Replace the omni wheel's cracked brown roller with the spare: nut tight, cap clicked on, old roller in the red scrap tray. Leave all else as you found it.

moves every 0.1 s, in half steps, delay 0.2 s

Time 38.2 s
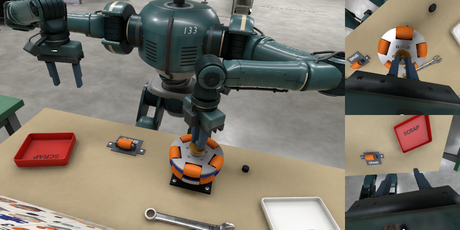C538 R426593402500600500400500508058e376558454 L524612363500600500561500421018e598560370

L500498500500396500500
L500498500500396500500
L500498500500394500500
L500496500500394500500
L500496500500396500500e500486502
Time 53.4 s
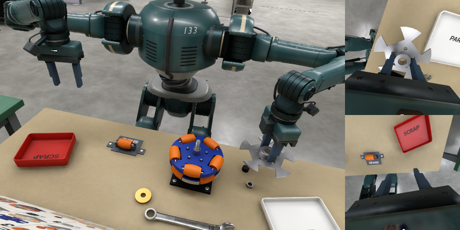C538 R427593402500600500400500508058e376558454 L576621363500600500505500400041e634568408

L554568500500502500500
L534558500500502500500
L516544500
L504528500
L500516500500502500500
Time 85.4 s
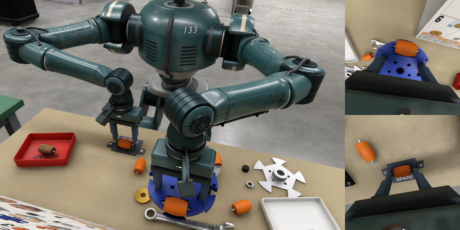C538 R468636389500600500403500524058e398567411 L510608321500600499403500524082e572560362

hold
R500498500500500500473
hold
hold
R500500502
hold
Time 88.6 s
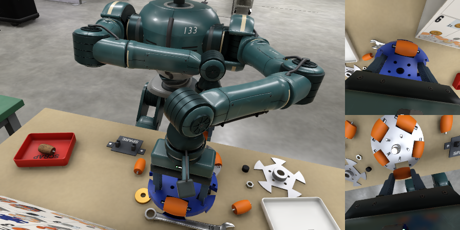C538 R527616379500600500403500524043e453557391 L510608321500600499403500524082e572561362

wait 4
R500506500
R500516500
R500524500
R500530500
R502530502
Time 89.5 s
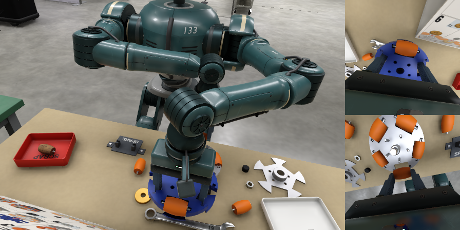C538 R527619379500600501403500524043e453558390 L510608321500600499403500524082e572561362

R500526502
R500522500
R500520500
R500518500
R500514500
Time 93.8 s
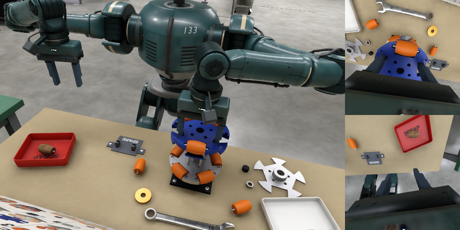C538 R427592402501600500400501508058e376559454 L522603357500600500403500524082e595558369

hold
L500502500
L500512500
L500520502
L500522502
L500522502
L500524500
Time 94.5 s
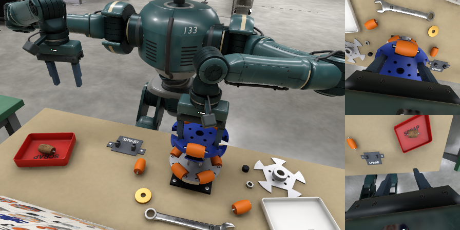C538 R426592402500600500400500508058e376559454 L522605356500600500403500524082e595559369

L500524502
L500524502
L500524502
L500524502
L500522500
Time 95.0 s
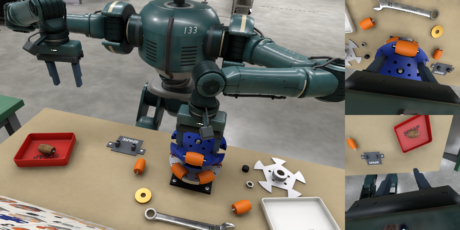C538 R426592402500600500400500508058e376559454 L522614356500600500403500524082e596563369

L500524502
L500524502
L500522502
L500516500
L500510500
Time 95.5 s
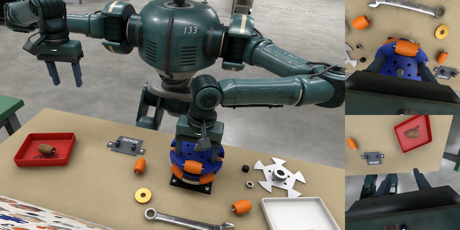C538 R426592402500600500400500508058e376559454 L522622357500600500403500524082e596567369

hold
L500498502
hold
hold
L500504502500500500522
hold
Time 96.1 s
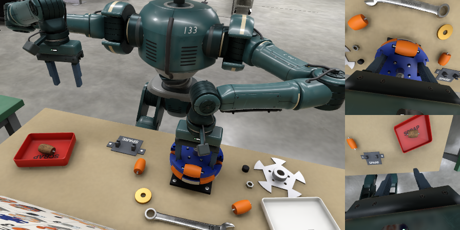C538 R426592402500600500400500508058e376559454 L522625356500600500403500524082e596568369

L500502500
hold
hold
hold
hold
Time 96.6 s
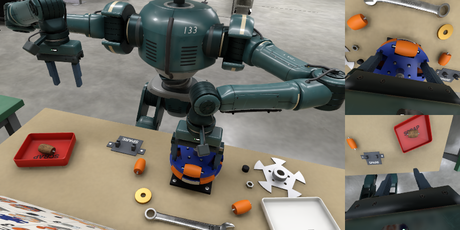C538 R426592403500600500400500508058e376559454 L522625357500600500403500524104e596568369

hold
L500484500
L500464500500498500460
L504448498500492500460e506472503
L511440491500484500460e511464507
L534450476500478500468e522474514
L556468460500472500500
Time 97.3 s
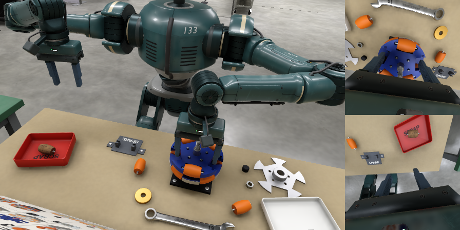C538 R426592403500600500400500508058e376559454 L523617356500600500402500520086e596565369

L572492446500468500500
L582514439500470498500
L583534436500470498500
L580544441500470500500
L567552450500470500500
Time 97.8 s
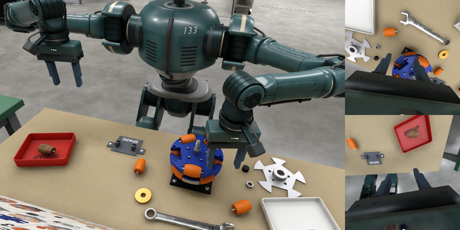C538 R426592403500600500400500508058e376559454 L540613343500600500400500493058e606563375

L548552462498470500500
L526542479498474500500
L511530493500480498500
L504516500500488498500
hold
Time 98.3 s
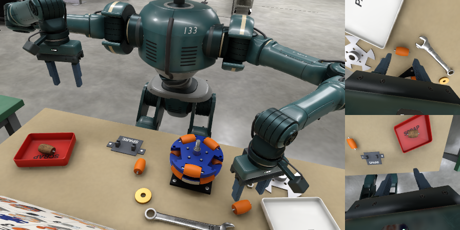C538 R426592403500600500400500508058e376560454 L554626334500600500406500467058e612568379

hold
hold
L498512500
L498526502500498500500
L498540504500496500500
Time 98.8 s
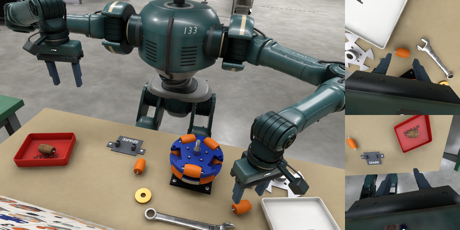C538 R426592403500600500400500508058e376560454 L554627334501600500407501464058e612569379

L501546506
L500538504
L500526502
hold
L500504500e498496498
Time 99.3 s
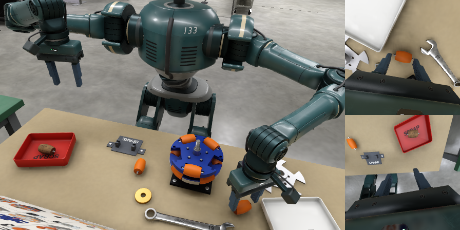C538 R426592403500600500400500508058e376559454 L554637335501600500407501462058e612572379

L500500500500500500473e498494498
Le498498498
hold
hold
hold
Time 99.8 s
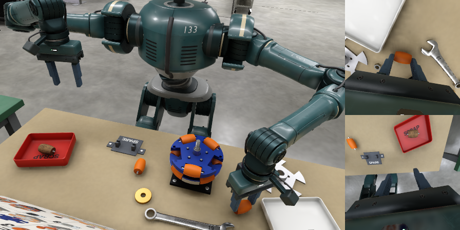C538 R426592403500600500400500508058e376559454 L554638335501600500407501462045e612572379

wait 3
L500482500500496500500
L498462500500490500500
L493434509500484500500
L484412520500478500500
L472406535500474500500
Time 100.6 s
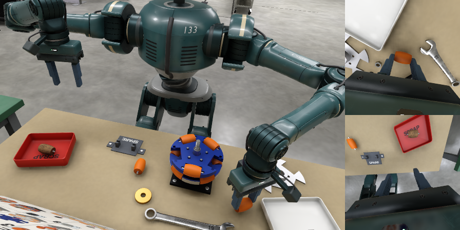C538 R426592403500600500400500508058e376559454 L554634335501600500409501459043e612571379

L461416549500474500500e491466495
L451434562500474500500e487468491
L447454568502474500500
L454478557502474500500
L466500542500474500500
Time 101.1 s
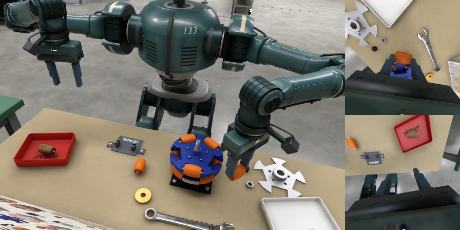C538 R426592403500600500400500508058e376560453 L545612345501600499421500439043e611563379

L481510524500474502500
L491512511500476502500
L496510504500474500500
L498506502500476500500
L500502500500486500500
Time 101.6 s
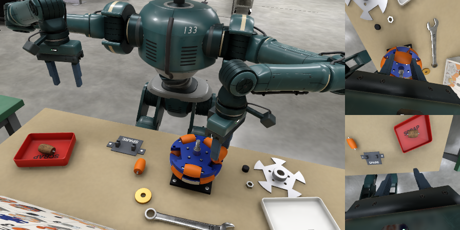C538 R426592403500600500400500508058e376559454 L537611355500600500437500422043e608562376

hold
hold
L500500500
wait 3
L500508500500502500500
L498514500500504500500
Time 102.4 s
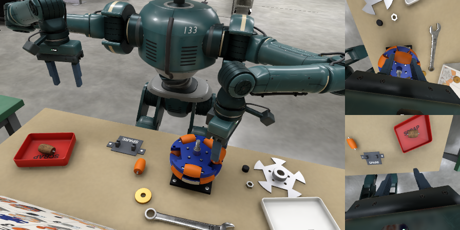C538 R426592403500600500400500508058e376559454 L537612355500600500447500415043e608562376

L498520500500504500500
L500522502
L500524502
L500524500
L500520500
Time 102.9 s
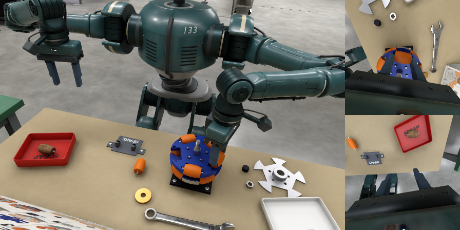C538 R426592403500600500400500508058e376559454 L537617356501600500445500417043e608564376

L500514500
hold
L500506502502502500500
hold
hold
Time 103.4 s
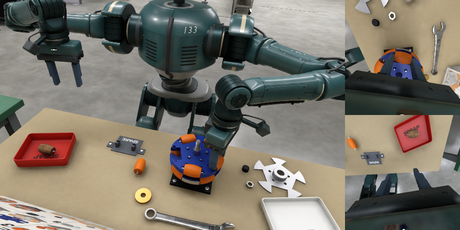C538 R426592403500600500400500508058e376559454 L537620355501600500445500416043e608566376

L498506502500502500515
hold
hold
hold
hold
hold
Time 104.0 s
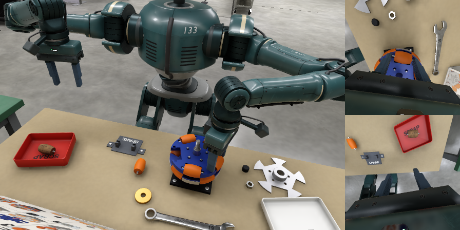C538 R426592403500600500400500508058e376559454 L537621356501600500445501417058e608566376

hold
hold
L502500498
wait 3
L500486500
L498468500500498500500
L488448501500492500500e489470495
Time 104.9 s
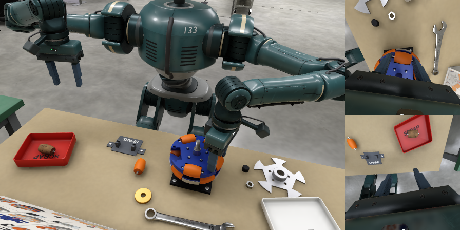C538 R426592403500600500400500508058e376559454 L537621355501600500445500417058e608566376

L474438505500486500500
L449442510500484500500
L425456514500484500500
L409478516500484500500
L403496519500484500500
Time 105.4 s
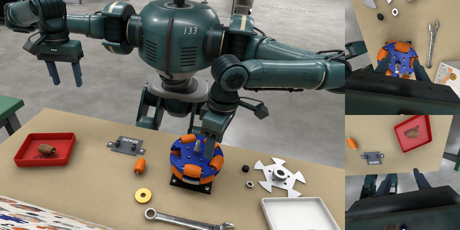C538 R426592403500600500400500508058e376560453 L531607356500600500452500412058e603559373

L402510519500484502500
L403520519500484502500
L405530519500484502500
L407538518500484500500e410508486
L413550518500484500500e415512491
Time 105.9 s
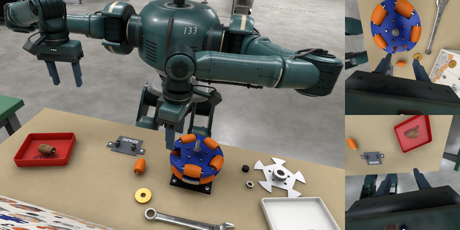C538 R426592403500600500400500508058e376560453 L505607361501600500466500406058e579557364

L423558515498484502500
L445562510498484502500
L468558506500484502500
L486544502500490502500
L496526500
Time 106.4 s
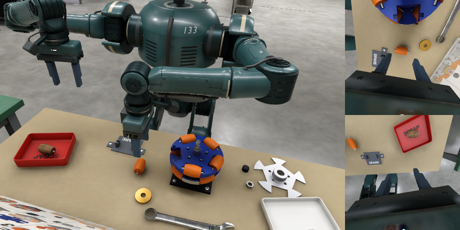C538 R426592403500600500400500508058e376559454 L484620365501600500481500402058e558562362

L500514500
hold
hold
hold
L502512500496500500500
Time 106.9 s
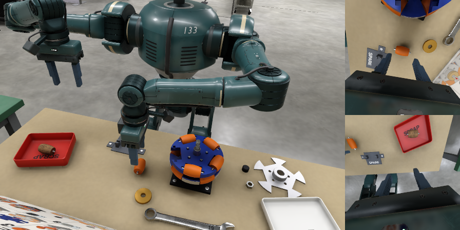C538 R426592403500600500400500508058e376559454 L482627365500600500485500401058e556565362

L504526502490500501500
L504540502490502501500
L504546502492502501500
L502538502494500501500
L500524500
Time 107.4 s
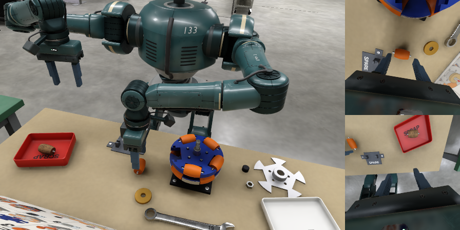C538 R426592403500600500400500508058e376559454 L483634365500600494485494401058e556567361

L500512500
L500504500
hold
L500500500500500500473
hold
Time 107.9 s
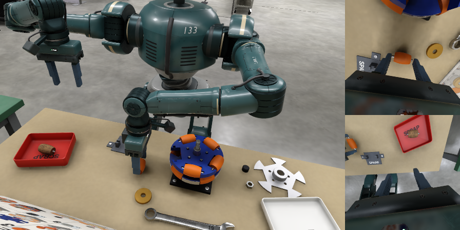C538 R426592403500600500400500508058e376559454 L483638365499600492485492401058e556570361

hold
hold
hold
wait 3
L500484500
L502462500
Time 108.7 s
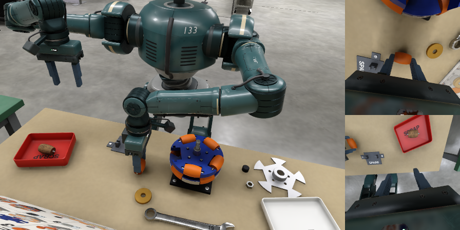C538 R426592403500600500400500508058e376559454 L483638365499600492485492401043e556570361

L508436499502496500500
L522418498502494500500
L544414493504492500500
L563420491504490500500
L579436487504490500500
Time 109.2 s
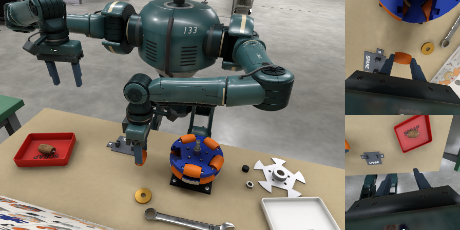C538 R426592403501600500400501508058e376559454 L485626365499600493487493401043e559564361

L583452487504490500500
L571474490504490498500
L551494492504490498500
L530506495504490500500e525498507
L514510498504490500500
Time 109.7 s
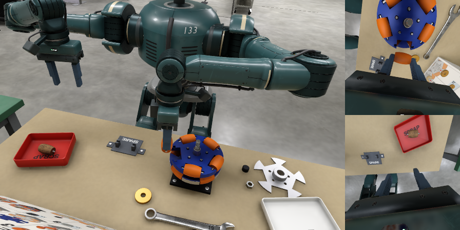C538 R427592403500600500400501508058e376559454 L505610363499600496497496400043e579557364

L504508502504490500500
L500506500504490500500
hold
L500502500
hold
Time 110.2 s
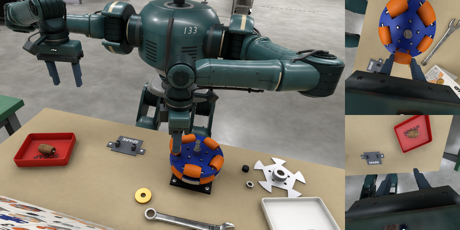C538 R426592403500600500400500508058e376559454 L509612362500600500506500400043e583557365

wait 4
L502506500
L502514502498500500500
L502520502
L500522500
L500524500
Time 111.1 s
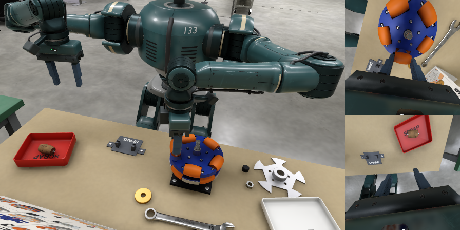C538 R426592403500600500400500508058e376559454 L509614362500600499507499400043e583558365

L500524500
L500518500
L500512500
L500508500
hold
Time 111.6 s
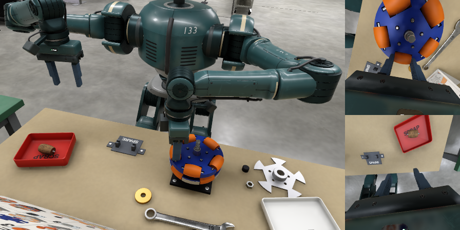C538 R426592403500600500400500508058e376559454 L509620362500600499507499400043e583561364

hold
L500504500500500500515
hold
hold
hold
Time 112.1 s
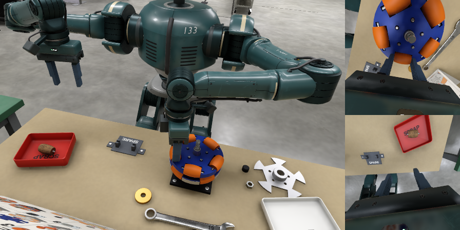C538 R426592403500600500400500508058e376559454 L509621362500600498507498400049e583561364

hold
hold
hold
L500484500
L504468500
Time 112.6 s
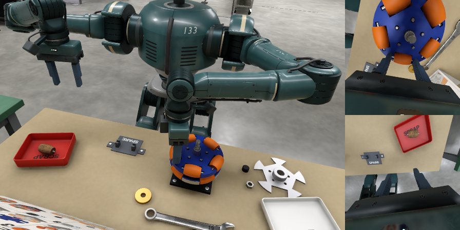C538 R426592403500600500400500508058e376559454 L509621362500600499507499400058e583562364

L520460500
L542462499
L572472500502502500500
L597484499
L606496498500502498500
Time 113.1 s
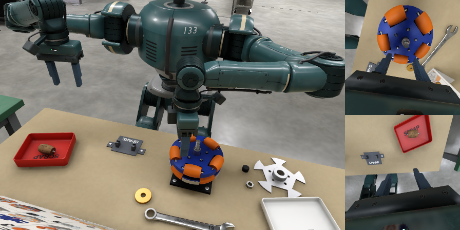C538 R426592403501600500400501508058e376559454 L515612362500600499506499400058e588558366

L606506498500502498500e597506560
L607512500
L607514500
L607520500502502500500
L606524498
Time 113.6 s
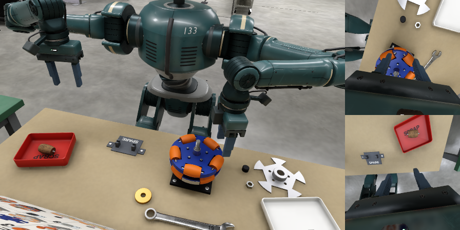C538 R426592403501600500400501508058e376560454 L544613362500600499505499400058e613560381

L604526498500502498500
L605528500
L602532499
L599536499500502498500
L584540499
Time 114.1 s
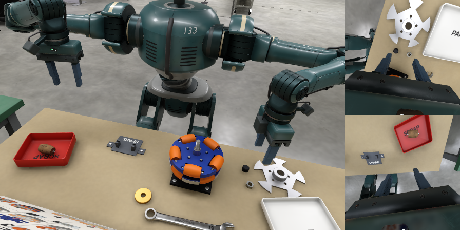C538 R426592403501600500400501508058e376560454 L570619363500600500503500400058e632567404

L566540501
L540534500502502500500
L516524500
L504512500
hold
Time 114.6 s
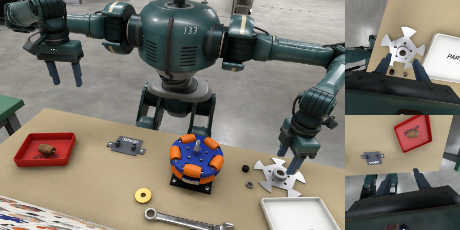C538 R426592403500600500400500508058e376560454 L591630363500600500501500400058e638569420

L500500500
hold
L500502500
L498512500
L498526500
L500540500
L500546500
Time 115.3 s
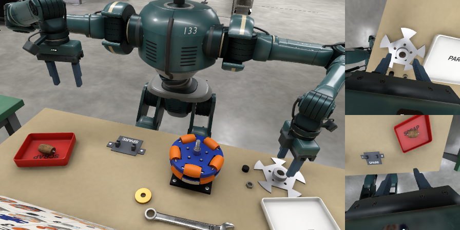C538 R426592403500600500400500508058e376560453 L591632363500600500501500400058e638569420

L500538500
L500524500
L500512500
hold
hold
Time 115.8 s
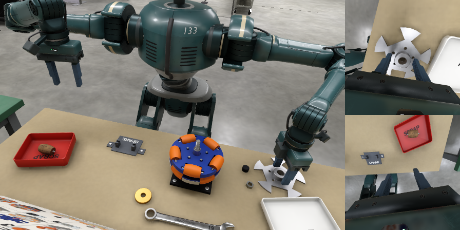C538 R426592403500600500400500508058e376560453 L591642363500600501501501400058e637570418

L500500500500500500471
hold
hold
hold
hold
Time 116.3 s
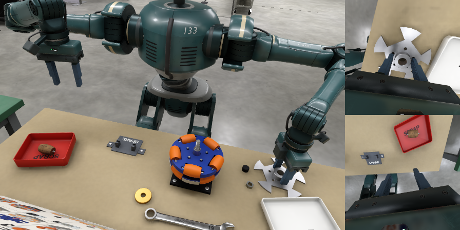C538 R426592403500600500400500508058e376560453 L591642363500600500501500400048e637570418

hold
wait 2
L500488500
L498472500
L492446499498498500500
L484424500
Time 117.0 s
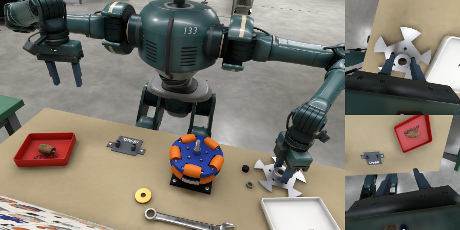C538 R426592402500600500400500508058e376560453 L591641363500600501501501400041e637570418

L468412502500498500500
L450412502
L434420499502498500500
L422428501e472482433
L414440502500498500500e464474426
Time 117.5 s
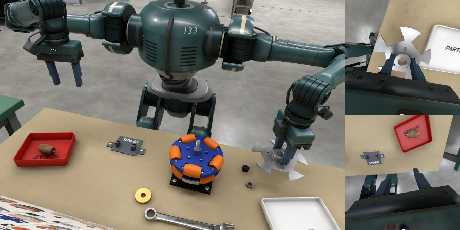C538 R426592403500600500400500508058e376560453 L584622363500600500503500400041e637569416

L407450500e455468421
L403460501500498500500
L400464501
L398472501500498502500
L396480502
